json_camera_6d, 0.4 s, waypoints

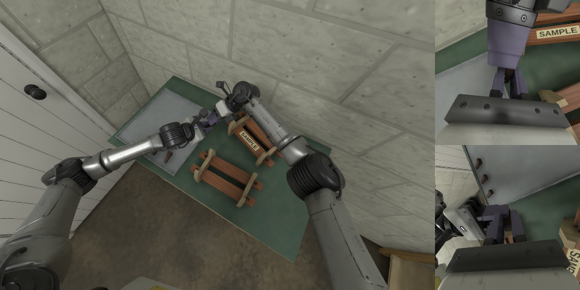R -19 -103 661, -67 41 62, 58 -23 78, 17. L -45 -73 677, 59 -24 77, 47 88 -9, 15. Base. Head 15 64. Camera 701, 0 -44 -90
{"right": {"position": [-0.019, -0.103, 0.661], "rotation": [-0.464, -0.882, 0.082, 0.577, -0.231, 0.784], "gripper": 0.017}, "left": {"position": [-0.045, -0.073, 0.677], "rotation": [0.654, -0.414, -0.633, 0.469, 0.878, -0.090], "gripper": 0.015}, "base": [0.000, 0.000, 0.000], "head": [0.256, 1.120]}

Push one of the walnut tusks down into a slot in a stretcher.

{"right": {"position": [-0.019, -0.102, 0.660], "rotation": [-0.466, -0.881, 0.081, 0.574, -0.231, 0.786], "gripper": 0.000}, "left": {"position": [-0.045, -0.073, 0.678], "rotation": [0.656, -0.416, -0.629, 0.470, 0.878, -0.091], "gripper": 0.038}, "base": [0.000, 0.000, 0.000], "head": [0.254, 1.120]}
